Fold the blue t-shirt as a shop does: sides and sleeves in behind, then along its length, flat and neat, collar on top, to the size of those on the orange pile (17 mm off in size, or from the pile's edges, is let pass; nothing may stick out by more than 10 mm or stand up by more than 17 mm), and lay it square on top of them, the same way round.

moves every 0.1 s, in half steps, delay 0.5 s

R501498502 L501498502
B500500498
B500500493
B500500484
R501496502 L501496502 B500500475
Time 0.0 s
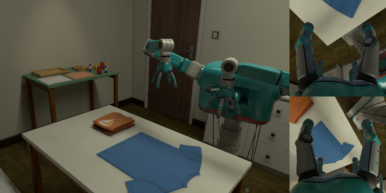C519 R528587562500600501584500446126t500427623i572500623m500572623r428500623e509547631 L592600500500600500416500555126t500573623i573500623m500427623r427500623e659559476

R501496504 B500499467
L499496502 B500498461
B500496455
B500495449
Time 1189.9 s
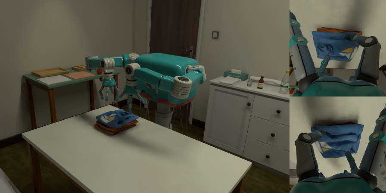C519 R448621593507599491600493494067t500455624i596500609m500535624r404500608e407580659 L479621563491599505515506401067t500545623i596500609m500464623r407500612e545580525

R507504510495508495500t500503499m500493498r500500501 L508506508502494507500t500497499m500505498
R507504510493508494500t500508496i498500502m500483493r503500502 L508504508502494507500t500492496i498500501m500515493r498500498
R506504510493508494500t500503500i500500499m500499500r500500501 L508504508505494505500t500497500i500500499m500501500r496500497
R508506508495508496500t500509497i499500501m500492496r502500501 L508506508505494505500t500490497i499500501m500509496r498500498
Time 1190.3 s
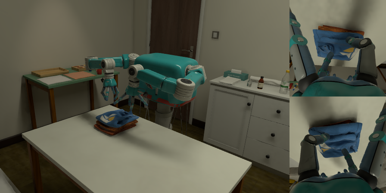C519 R449623596509599486599489488042t500468624i596500609m500524624r404500608e405582663 L480622565486599508519511402041t500532623i596500609m500477624r407500612e549583524

R508506508495508496500t500498502i501500499m500508503r497500498 L506506508504492507500t500485494i496500503m500516491r500500499
R506506510493510494500t500500501i501500499m500500501 L506506508504492507500t500501501i501500499m500497502r497500497
R506506510493510494500t500505498i499500500m500491496r499500499 L506506510504494507500t500505504m500489505r494500495
R509506507493508494500t500501500i501500499m500500501r498500498 L506506510504494507500t500508505m500485507
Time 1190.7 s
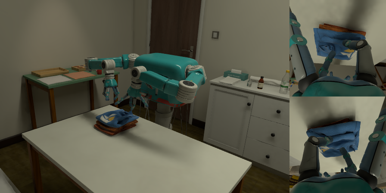C519 R450624597513597481597484482022t500478621i596500609m500513620r405500610e404584667 L482624566481598510523514404023t500522621i595500610m500486620r408500612e552585522

R511506505493508494500t500499501i503500497m500506502 L506508510504492507500i502500499
R510506507493508494500i502500498 L506510510504492507500r498500498
R510508507493508496500i503500497 L506510510504492507500
R512510503493510496500i503500497 L504510509504492507500
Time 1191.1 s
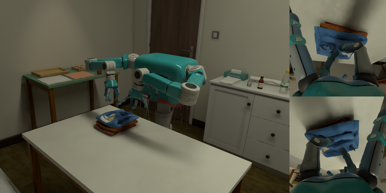C519 R451626599515596476595479476022t500480622i595500610m500515621r405500610e403586671 L483626568475596512528519406008t500514620i594500610m500492618r409500613e555587521

R513512504493510494500i503500497 L503510511504492507500
R513512504493510494500 L501512511504492507500r498500498
R514512502493508494500 L501512513504492507500
R515512500493508494500 L501512513502492507500
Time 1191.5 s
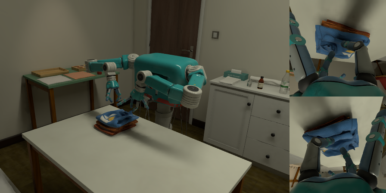C519 R453628600517594470592474471024t500480623i593500612m500518622r404500608e403589674 L484628570469594513532524408025t500520623i597500608m500481623r404500609e558591521

R516512502493510496500 L501514513504492507500
R516512502491510495500 L501514513504492507500
R516510500491508493500 L501514511504492507500
R515510500493506494500 L501512513504494507500
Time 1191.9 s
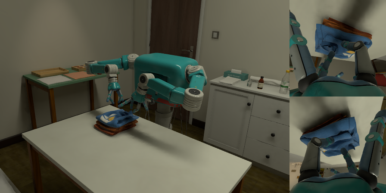C519 R456631600518591464589469466026t500480623i592500612m500519623r404500608e403592677 L484631572463592514536529411026t500520623i596500608m500481623r406500610e560594521

R513508499495506496500 L501510511503494505500
R510506501497506497500 L500508508501494504500
R508506502497504497500 L500506506501496502500
R506504502 L501504504501498502500
